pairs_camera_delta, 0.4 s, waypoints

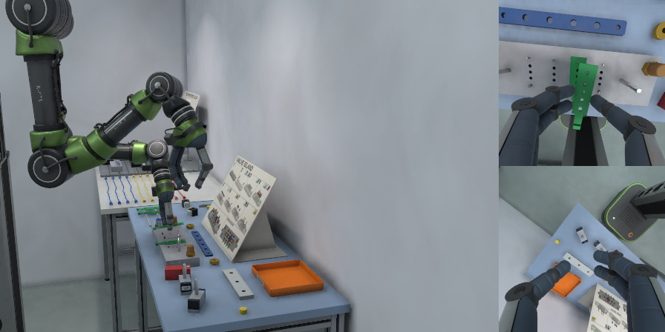R -146 37 1319, -1 98 20, -89 -10 45, 31, tips 0 -24 145, 12 24 147, -12 24 146. L -265 191 1769, 8 97 24, 29 21 -93, 21, tips 0 20 145, 12 -18 146, -12 -20 146. Base. Camera 1453, 0 -98 -21

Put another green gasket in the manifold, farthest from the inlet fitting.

R: position x=+0 y=+0 z=+0 grip=+1 thumb thumb_x=+0 thumb_y=+0 thumb_z=+0 index index_x=+0 index_y=+0 index_z=+0 middle middle_x=+0 middle_y=-1 middle_z=+0 | L: position x=+11 y=+46 z=-25 rotation rx=-0.3 ry=+0.2 rz=-0.6 grip=-1 thumb thumb_x=+0 thumb_y=-1 thumb_z=+0 index index_x=+0 index_y=+1 index_z=+0 middle middle_x=+0 middle_y=+0 middle_z=+0 | base forward=+0 left=+0 turn_left=+0.0
